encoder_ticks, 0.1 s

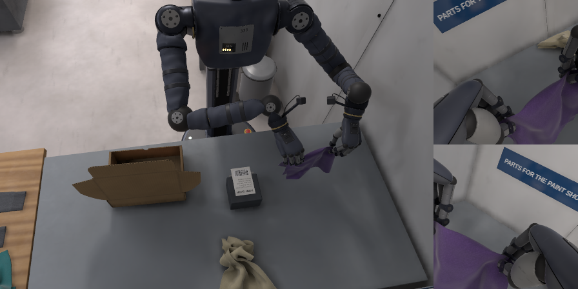R joints 59 4 -74 98 15 -76 76, 531 166 214, 20 31 -93, 94 19 27, 0, tips 18 47 121, 18 60 127, 3 51 124, -12 47 122, -28 50 109. L joints 17 43 0 118 50 -85 27, 513 300 214, 3 -26 -97, -100 -1 -3, 0, tips 15 -37 124, 21 -51 126, 2 -51 125, -12 -47 122, -27 -49 110. Torso joints 797. Base. Camera 986 -212 1196, -49 9 -87, 14 99 3
2725,2090,1211,3166,2214,1179,2913,0,18,47,121,18,60,127,3,51,124,-12,47,122,-28,50,109,2241,2536,2052,3389,2619,1078,2358,0,15,-37,124,21,-51,126,2,-51,125,-12,-47,122,-27,-49,110,797,0,0,2048

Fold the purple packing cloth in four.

2730,2088,1216,3168,2220,1174,2910,0,19,69,109,20,36,117,4,45,121,-12,48,122,-28,50,109,2250,2538,2052,3389,2624,1071,2360,0,17,-57,116,20,-42,121,4,-51,123,-13,-55,123,-29,-55,110,797,0,0,2048
